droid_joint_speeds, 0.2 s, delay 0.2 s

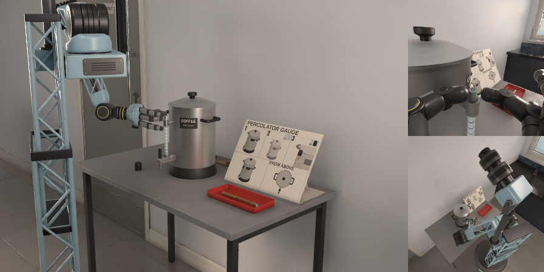R joints -95 82 -17 116 -66 64 -81, 413 279 1056, 89 -45 -6, -45 -89 0, 17, tips 0 -23 158, 30 102 172, 0 18 161, -30 103 172. Torso joints 838. Base. Camera -147 -1867 1519, 32 92 -24, 94 -33 0

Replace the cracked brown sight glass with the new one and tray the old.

[-0.05, -0.04, 0.08, -0.02, 0.09, 0.09, -0.05, 0.77, 0.000, 0.005, -0.002, 0.000, 0.016, -0.012, 0.000, 0.000, 0.000, 0.000, 0.018, -0.013, 0.000, 0.000, 0.000, 0.00]
